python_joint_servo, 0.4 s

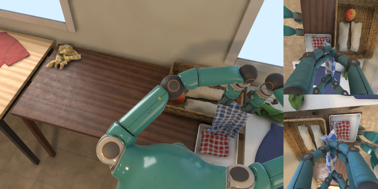R joints 86 84 -50 109 105 -94 -131, 444 -283 1085, 10 13 -99, -99 2 -10, 0, tips 0 -8 145, 12 5 146, -12 4 146. L joints 132 2 -83 46 -70 98 68, 442 -172 1103, 11 14 -98, 99 -4 10, 0, tips 0 7 146, 12 -5 147, -12 -5 147. Torso joints 469. Base. Camera -289 40 2050, 56 14 -81, 26 -96 2
right.servo_j([1.497, 1.464, -0.877, 1.897, 1.840, -1.643, -2.288])
right.gripper.move(0.000)
right.move_thumb(0.000, -0.008, 0.145)
right.move_index(0.012, 0.005, 0.146)
right.move_middle(-0.012, 0.004, 0.146)
left.servo_j([2.296, 0.041, -1.456, 0.796, -1.223, 1.713, 1.187])
left.gripper.move(0.000)
left.move_thumb(0.000, 0.007, 0.146)
left.move_index(0.012, -0.005, 0.147)
left.move_middle(-0.012, -0.005, 0.147)
torso.move(0.469)
base.move(0.000, 0.000, 0.000)

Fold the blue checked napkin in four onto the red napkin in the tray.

right.servo_j([1.545, 1.423, -0.884, 1.971, 1.851, -1.675, -2.033])
right.move_thumb(0.000, -0.003, 0.143)
right.move_index(0.012, 0.002, 0.144)
right.move_middle(-0.012, 0.000, 0.144)
left.servo_j([2.267, 0.165, -1.436, 0.980, -1.222, 1.692, 1.116])
left.move_thumb(0.000, 0.000, 0.143)
left.move_index(0.012, 0.001, 0.144)
left.move_middle(-0.012, 0.001, 0.145)
